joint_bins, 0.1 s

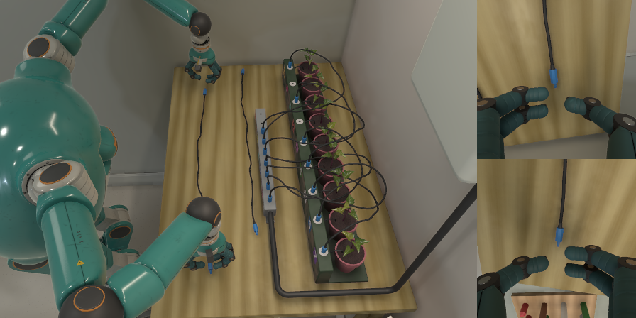R joints 117 113 -107 135 -89 73 -130, 330 -382 51, -3 -4 -100, 99 -10 -3, 18, tips 0 -18 130, 12 18 130, -12 17 131. L joints 127 74 -116 98 106 -66 13, 526 295 52, -1 5 -100, -87 50 3, 18, tips 0 18 130, 12 -17 131, -12 -17 130. Torso joints 402. Base. Camera 262 -801 1009, 21 58 -78, 94 -34 -1

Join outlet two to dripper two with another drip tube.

128 128 128 128 128 128 128 36 128 128 128 128 128 128 128 128 128 128 128 128 128 128 128 128 37 128 128 128 128 128 128 128 128 128 128 128 128 128
